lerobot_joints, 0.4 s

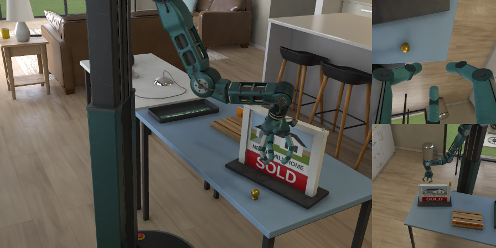R joints 13 22 77 24 -109 68, 491 -89 199, 7 -25 -97, 23 -94 26, 50, tips 0 -33 152, 29 16 152, -29 17 153. Torso joints 827. Base. Camera 398 -1375 890, -15 90 -41, 98 18 3
{"j1.pos": 13.4, "j2.pos": 21.6, "j3.pos": 76.8, "j4.pos": 23.6, "j5.pos": -108.5, "j6.pos": 67.9, "grip.pos": 34, "thumb_x.pos": 0.0, "thumb_y.pos": -33.0, "thumb_z.pos": 152.1, "index_x.pos": 28.6, "index_y.pos": 16.5, "index_z.pos": 152.1, "middle_x.pos": -29.0, "middle_y.pos": 16.8, "middle_z.pos": 152.8, "t1.pos": 826.5, "forward.pos": 0.0, "left.pos": 0.0, "turn_left.pos": 0.0}

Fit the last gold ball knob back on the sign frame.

{"j1.pos": 11.4, "j2.pos": 16.3, "j3.pos": 70.0, "j4.pos": 18.4, "j5.pos": -102.6, "j6.pos": 48.7, "grip.pos": 34, "thumb_x.pos": 0.0, "thumb_y.pos": -32.6, "thumb_z.pos": 152.1, "index_x.pos": 28.8, "index_y.pos": 17.0, "index_z.pos": 151.6, "middle_x.pos": -29.8, "middle_y.pos": 17.0, "middle_z.pos": 152.2, "t1.pos": 826.6, "forward.pos": 0.0, "left.pos": 0.0, "turn_left.pos": 0.0}
